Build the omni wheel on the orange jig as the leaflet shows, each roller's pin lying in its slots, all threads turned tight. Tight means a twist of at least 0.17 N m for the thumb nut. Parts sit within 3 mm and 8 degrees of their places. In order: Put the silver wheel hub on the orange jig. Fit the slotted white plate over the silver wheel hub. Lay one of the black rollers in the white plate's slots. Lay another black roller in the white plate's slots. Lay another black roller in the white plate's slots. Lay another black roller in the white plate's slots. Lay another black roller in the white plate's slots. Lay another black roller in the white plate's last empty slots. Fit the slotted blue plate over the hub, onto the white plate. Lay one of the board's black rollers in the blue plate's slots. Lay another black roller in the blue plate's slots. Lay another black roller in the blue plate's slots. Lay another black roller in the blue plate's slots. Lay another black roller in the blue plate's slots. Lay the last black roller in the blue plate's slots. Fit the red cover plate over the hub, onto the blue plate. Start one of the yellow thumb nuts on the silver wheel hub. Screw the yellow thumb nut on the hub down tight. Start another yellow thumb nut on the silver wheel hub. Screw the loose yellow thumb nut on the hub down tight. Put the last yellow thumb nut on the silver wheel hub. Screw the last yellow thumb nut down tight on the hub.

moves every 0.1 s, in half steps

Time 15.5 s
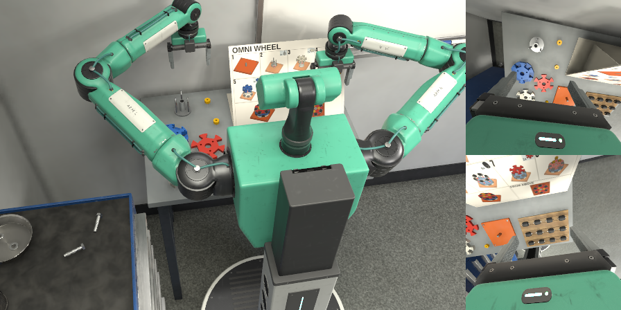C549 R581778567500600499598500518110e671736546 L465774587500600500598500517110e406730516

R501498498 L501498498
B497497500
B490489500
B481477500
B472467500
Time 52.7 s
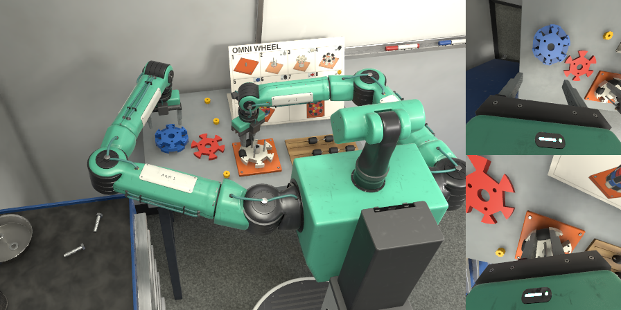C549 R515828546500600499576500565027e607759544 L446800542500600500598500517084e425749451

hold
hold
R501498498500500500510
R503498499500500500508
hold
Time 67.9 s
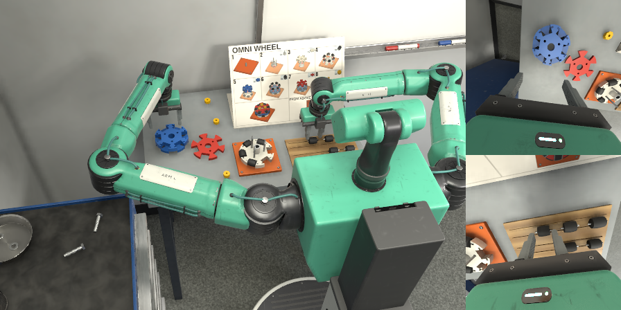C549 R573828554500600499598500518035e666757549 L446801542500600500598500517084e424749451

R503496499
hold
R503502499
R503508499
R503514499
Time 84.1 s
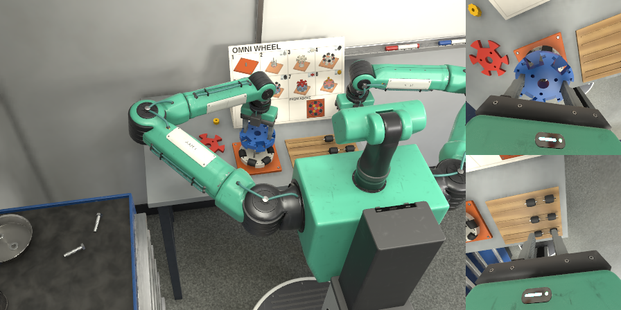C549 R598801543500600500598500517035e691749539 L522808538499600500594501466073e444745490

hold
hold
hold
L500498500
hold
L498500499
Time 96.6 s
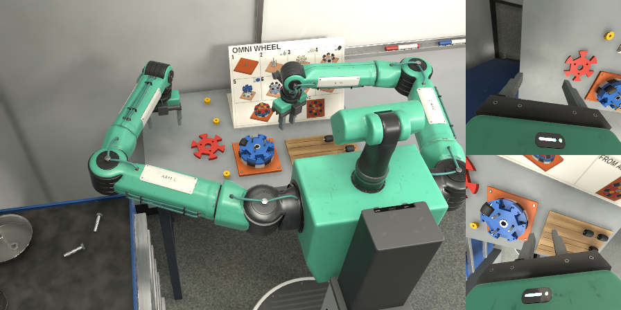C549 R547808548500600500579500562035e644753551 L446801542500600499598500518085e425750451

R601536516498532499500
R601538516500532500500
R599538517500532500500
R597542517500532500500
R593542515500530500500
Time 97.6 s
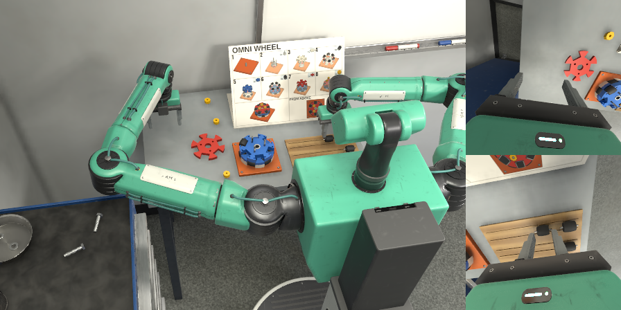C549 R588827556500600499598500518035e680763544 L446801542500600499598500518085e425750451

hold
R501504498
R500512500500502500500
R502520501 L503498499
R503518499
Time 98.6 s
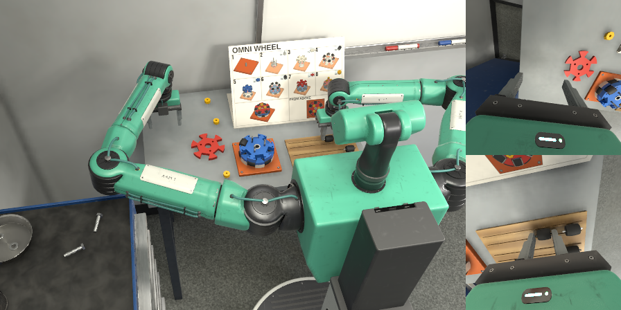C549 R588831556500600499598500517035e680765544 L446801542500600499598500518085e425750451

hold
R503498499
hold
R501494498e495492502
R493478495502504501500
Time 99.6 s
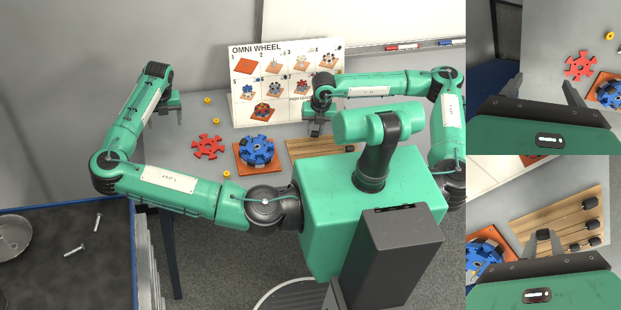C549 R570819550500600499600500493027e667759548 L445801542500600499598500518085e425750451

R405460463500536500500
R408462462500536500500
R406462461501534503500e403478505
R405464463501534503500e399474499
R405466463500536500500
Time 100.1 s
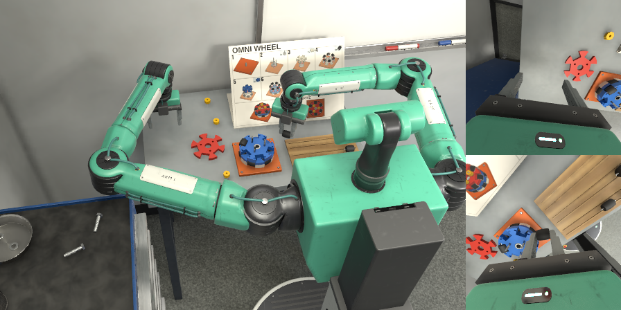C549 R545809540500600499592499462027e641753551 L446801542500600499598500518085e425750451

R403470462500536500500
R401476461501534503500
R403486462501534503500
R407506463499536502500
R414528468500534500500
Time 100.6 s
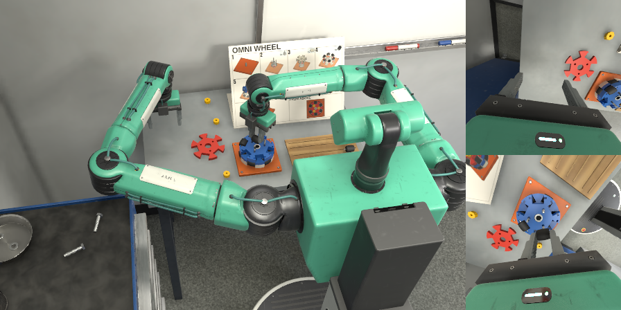C549 R521806531500600499577499436027e614751546 L446801542500600499598500518085e425750452

R443550480502530501500
R475558492501524503500
R496540499501514503500
hold
hold
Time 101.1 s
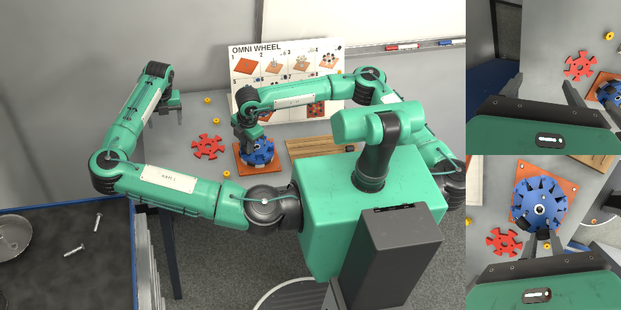C549 R513816529500600499565499424027e606756543 L446801542500600499598500518085e425750452

hold
R501502498
R501508498
R501514496
R503516497
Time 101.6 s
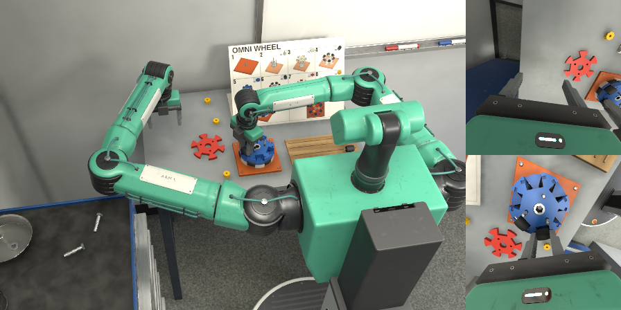C549 R513819528500600499565499424027e605757543 L446801542500600499598500518085e425750452

R503516499
R503514499
hold
hold
hold
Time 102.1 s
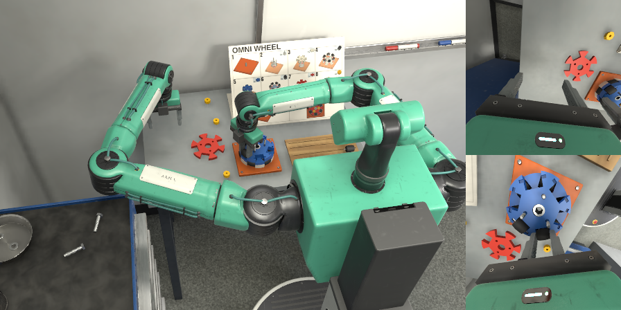C549 R513821528500600499565499424027e605758543 L446801542500600499598500518085e425750452

R503500499500502500510
R503500499500502500508
hold
hold
R501494496
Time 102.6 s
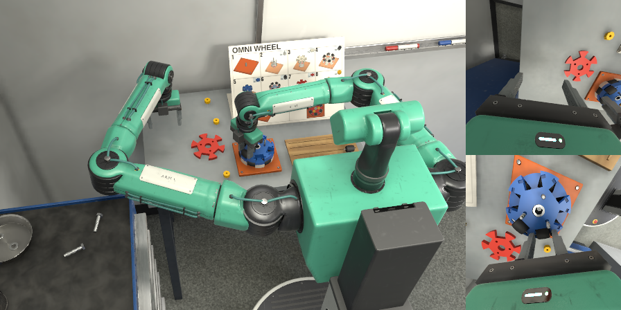C549 R513821528500600499564499423035e605758543 L446801542500600499598500518085e425750452

R503476499500496500500
R503452499500492500500
R504424500500482500500
R510408497499474502500
R542420497500470500500
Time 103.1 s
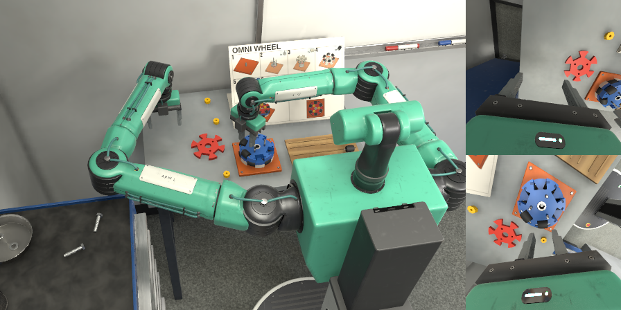C549 R514805528499600499575500434035e606751543 L445801542500600499598500518085e425750452

R578450498500468500500
R601484499500468500500
R608506498500468500500
R607522497500468500500
R605528496498468499500
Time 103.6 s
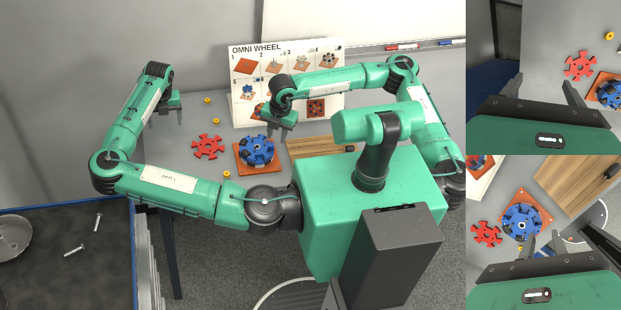C549 R537803529499600500590501456035e629749549 L446801542500600499598500518085e425750452

R605534496498468499500
R605536496501468498500
R605538496501468498500
R603538495498468499500
R602538497498468499500
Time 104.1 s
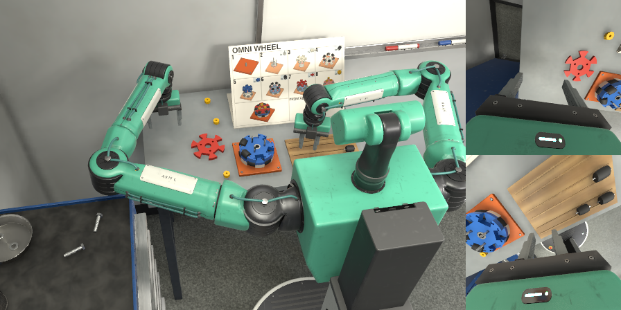C549 R567814528499600499599501487035e656756550 L446801542500600499598500518085e425750451

R602538497501468498500
R600542496501468498500
R597544495500470500500e595520471
R581544497500474500500
R558538499500478500500
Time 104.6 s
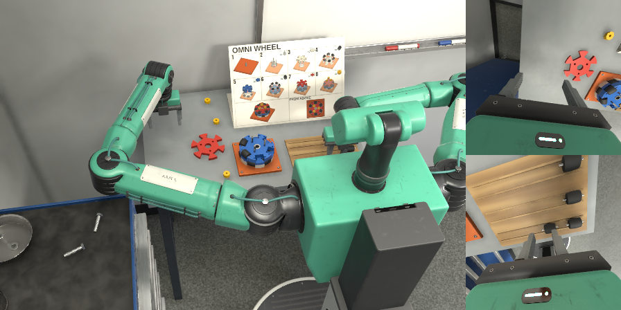C549 R591825528499600499599501514035e681762544 L446801542500600499598500518085e425750451

R531524497
hold
R503500499
hold
hold
hold
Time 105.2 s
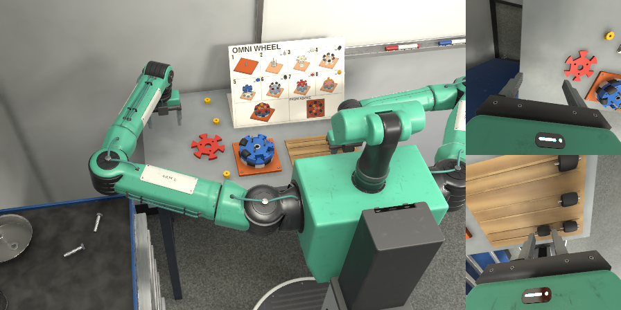C549 R593827528499600499599501517035e685764542 L446801542500600499598500518085e425750451

R503506499
R503514499
R503518499
R503518497
R503512497
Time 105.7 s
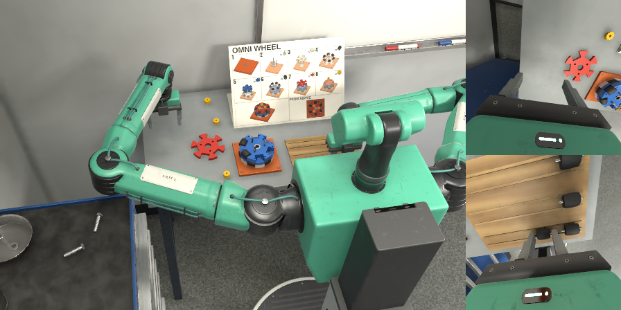C549 R593831528499600499599501517035e685766542 L446801542500600499598500518085e425750451

hold
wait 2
R503498499501498498478
hold
R501500498500500500500
hold
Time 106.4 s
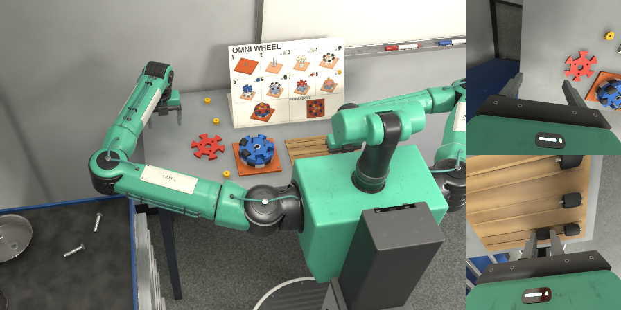C549 R593831528500600499598500517027e685766542 L446801542500600499598500518085e425750451

R500486500
R494464504
R474448518
R442448537
R419460554
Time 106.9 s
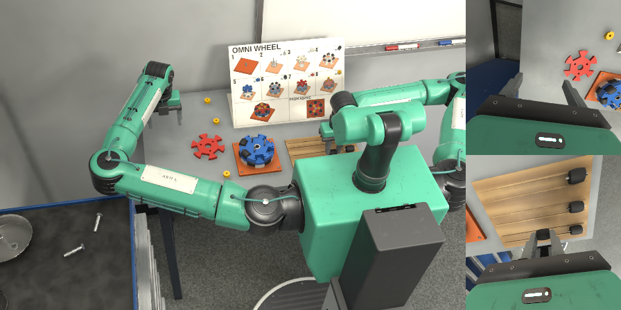C549 R585822534500600499598500517027e679761545 L446801542500600499598500518085e425750451

R410474559
R408480558e413488524
R407484556e405486518
R403486550
R398486541
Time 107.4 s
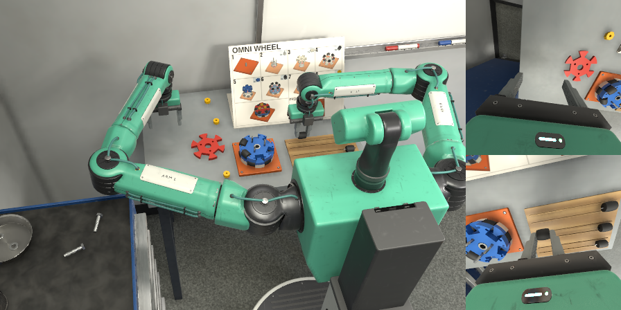C549 R559817548500600498598500517027e655758550 L446801542500600499598500518085e425750451

R396484530
R392484518
R391484504
R391486494
R400496486502498501500
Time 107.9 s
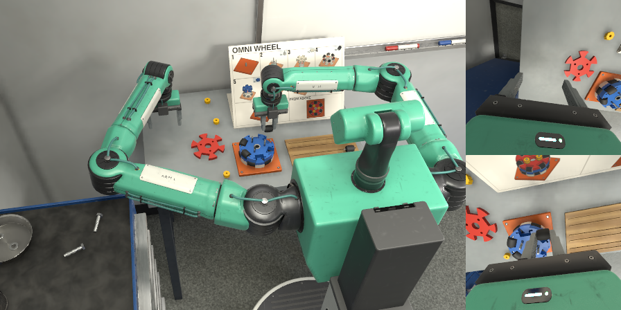C549 R530814551501600498598500518027e626757549 L446801542500600499598500518085e425750451

R420512484
R451518489
R481512495
hold
hold
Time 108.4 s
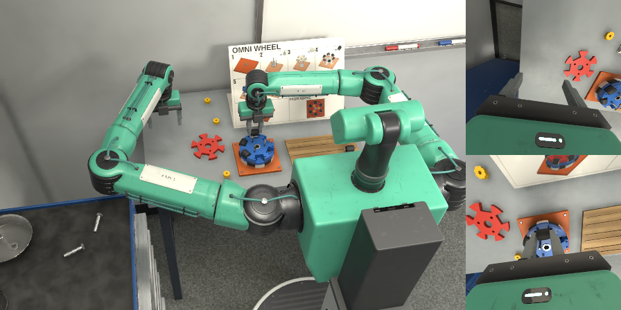C549 R520817549500600499598500518027e614758546 L446801542500600499598500518085e425750452

hold
R503502499
R502508501
R502514501
R503518499
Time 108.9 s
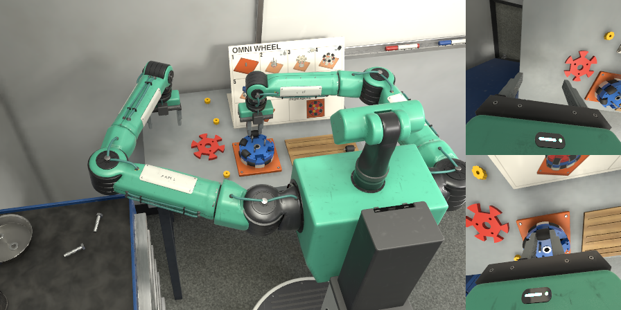C549 R520819549500600499598500518027e614759546 L446801542500600499598500518085e425750451

R503516497
R503512497
hold
R501500498
hold
hold
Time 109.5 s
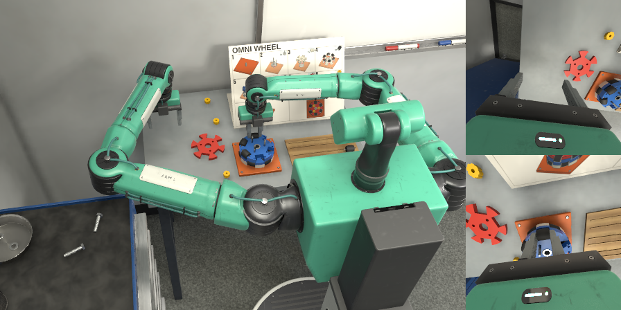C549 R520822549500600499598500518027e614761546 L446801542500600499598500518085e425750451

R503498499499500502510
R503498499499500502508
hold
hold
R503494497
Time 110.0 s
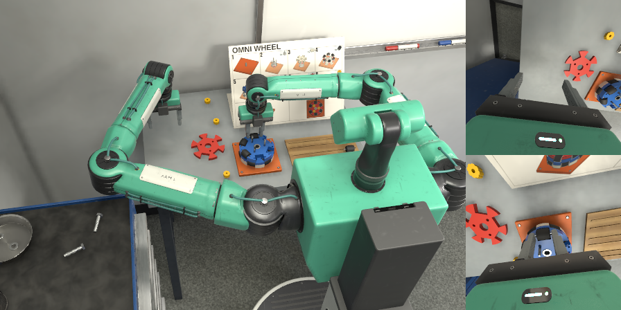C549 R520822549500600499598501518035e614761546 L446801542500600499598500518085e425750451

R509478499
R522462504
R554466515
R587480524
R608492532500502500500
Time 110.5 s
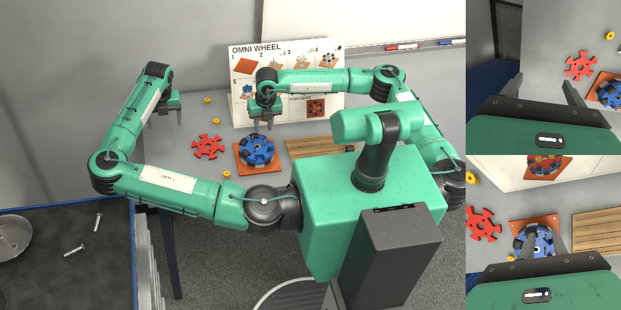C549 R531816552500600499598501518035e625758549 L445801542500600499598500518085e425750452

R610500531
R609504524
R610506515
R613506503
R612506495
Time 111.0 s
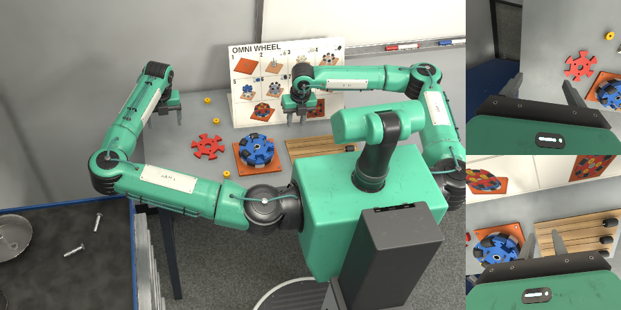C549 R559817558499600499598501518035e653758550 L445801542500600499598500518085e425750451

R612506484
R611506475
R610506466
R608508461
R604516459e594502462
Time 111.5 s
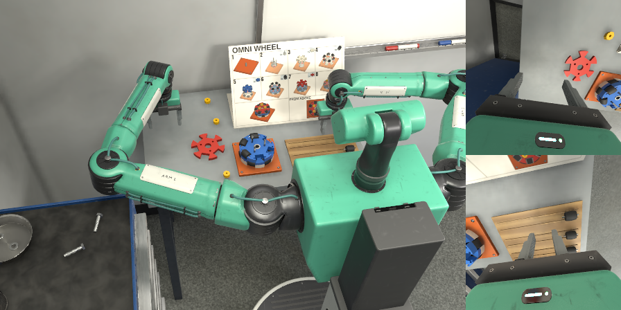C549 R588819552499600499598501518035e682760544 L446801542500600499598500518085e425750451

R597524461
R579536469
R554542478
R528530489
hold
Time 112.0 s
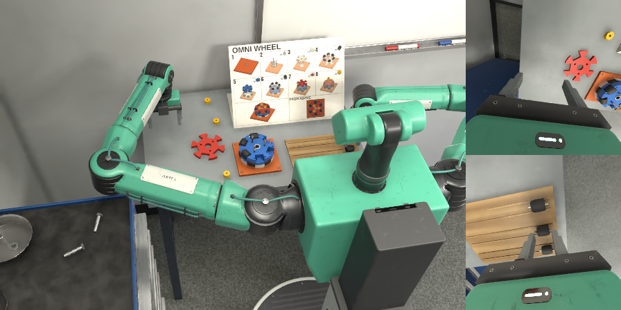C549 R606827545499600499598501517035e698763535 L446801542500600499598500518085e425750451

hold
hold
R501504498
R499512497
R499518497
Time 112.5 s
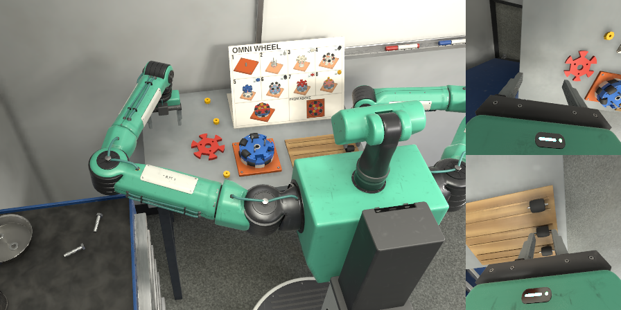C549 R605829545500600499598501517035e698764535 L446801542500600499598500518085e425750451

R501518498
hold
hold
hold
R501500498501498498478
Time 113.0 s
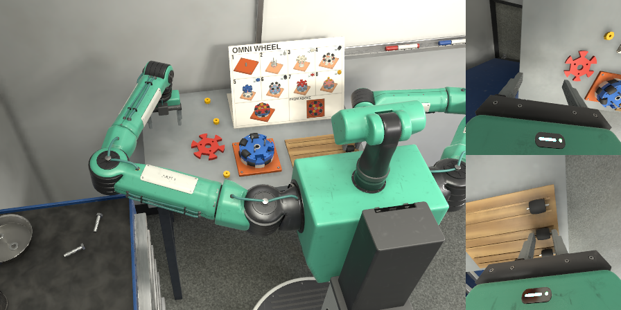C549 R605831545500600499598500517035e698765535 L446801542500600499598500518085e425750451

hold
R501498498500500500500
hold
R499488497
R493468495
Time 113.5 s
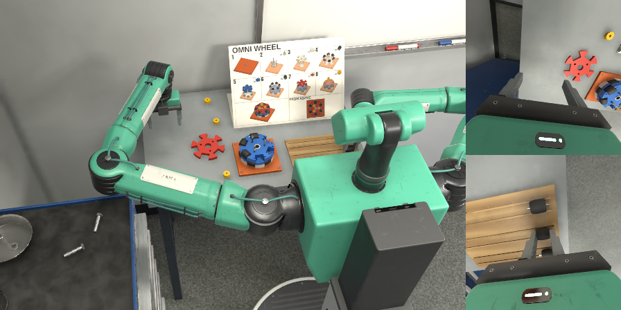C549 R605831545500600499598500518027e697765536 L446801542500600499598500518085e425750451

R471452491
R440448483
R414454477e418476545
R403462473e403480544
R401468472e397484539
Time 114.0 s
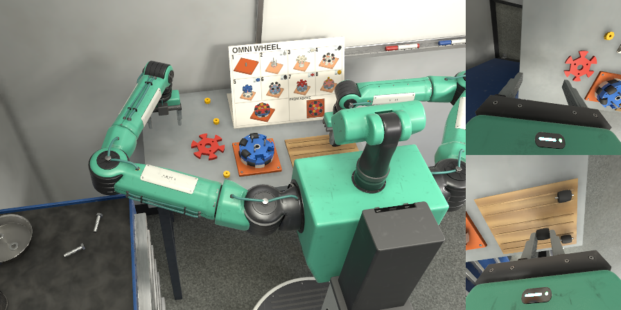C549 R588819540501600499598499518027e681759544 L445801542500600499598500518085e425750451

R401472472e399490533
R401474472501500503500e397488526
R401478472e398488520
R399480473
R397480472
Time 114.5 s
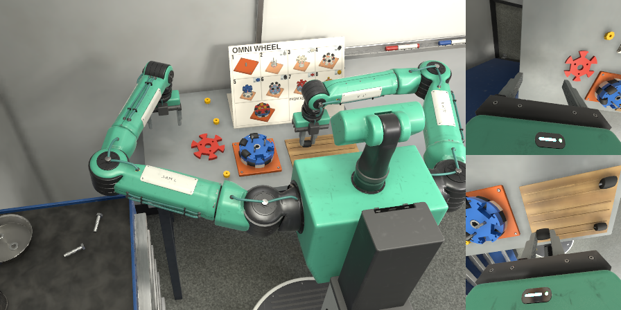C549 R561813533501600499598500518027e653755550 L446801542500600499598500518085e425750451

R400484471
R401486472
R401492474
R398502475
R414516479
